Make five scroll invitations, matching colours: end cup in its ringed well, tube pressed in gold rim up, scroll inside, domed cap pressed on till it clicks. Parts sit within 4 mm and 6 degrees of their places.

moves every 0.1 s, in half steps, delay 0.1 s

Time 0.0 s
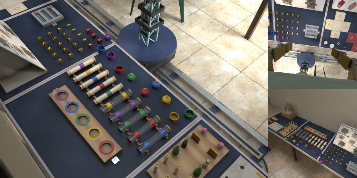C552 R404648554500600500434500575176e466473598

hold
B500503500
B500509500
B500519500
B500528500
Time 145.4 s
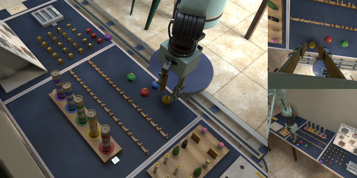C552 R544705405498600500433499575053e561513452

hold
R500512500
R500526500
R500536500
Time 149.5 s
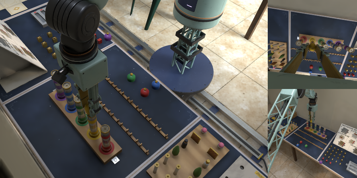C552 R473670362501600501434500575035e527535453

hold
hold
hold
R500510500
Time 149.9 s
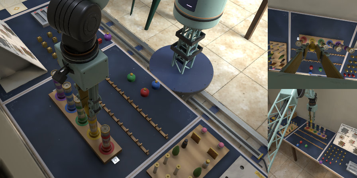C552 R473670362500600500434500575035e527534453

R502520501
R502524501
R500522500
R500520500
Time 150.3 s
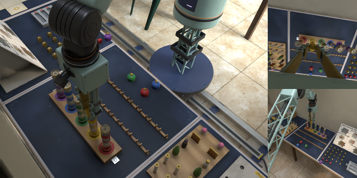C552 R473674362500600500434500575035e527536452

R500520500
R500516500
R500514500
R500514500
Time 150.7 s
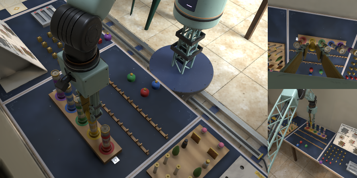C552 R473678362500600500434500575035e526538451

R500518500
hold
hold
R500510500
R500504500500500500516
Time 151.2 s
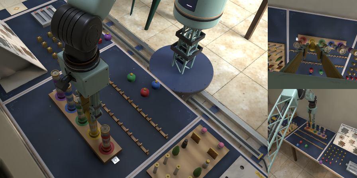C552 R473678362500600500434500575035e526538451

R500502500
hold
R500502500
hold
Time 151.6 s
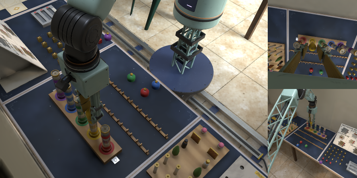C552 R473678362500600500434500575051e526538451

hold
R500496500
R500476500
R506456506
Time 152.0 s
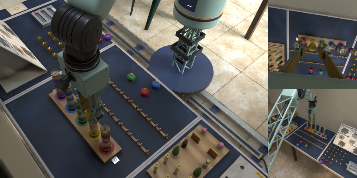C552 R473677362500600500434500575051e526537451

R528460529
R553480554
R568506568
R572524573
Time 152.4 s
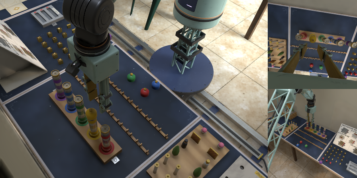C552 R481671370500600499434501575051e531526456

R572536573
R572536573
R572538573
R572540573
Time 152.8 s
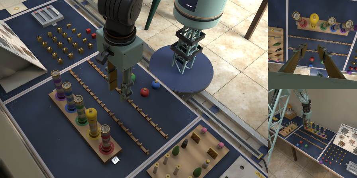C552 R497679386499600498434501575052e538513462

R570538573
R572538573
R570540573
R571538571505500498503
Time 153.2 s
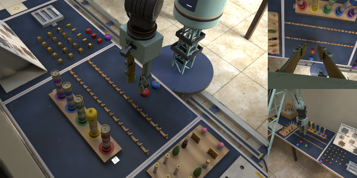C552 R513688403499600498434501575052e544507464

R571540571
R567542569
R558544560
R549544548
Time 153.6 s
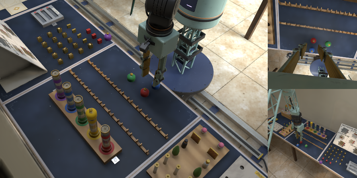C552 R528697418499600499434500575054e549505464

R531542532
R517534518
R506518508
R501506503501500498500
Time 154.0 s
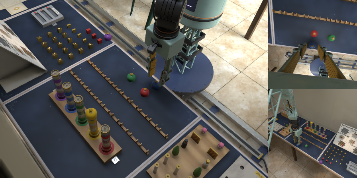C552 R534705425500600500434500575055e550509460

R500500500
hold
R500502500
R500514500
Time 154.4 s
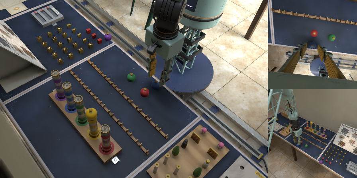C552 R534705425500600500434500575055e549509460

R500526500
R500534500
R500536500
R500532500
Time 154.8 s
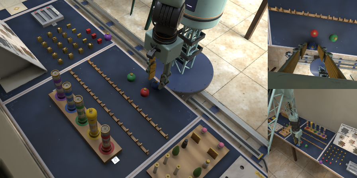C552 R534711425500600500434500575055e548513457

R500524500
R500510500
hold
hold
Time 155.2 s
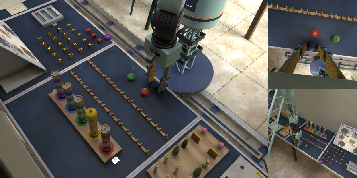C552 R534716425500600500434500575055e547517454

R502500501500500500471
hold
hold
hold
hold
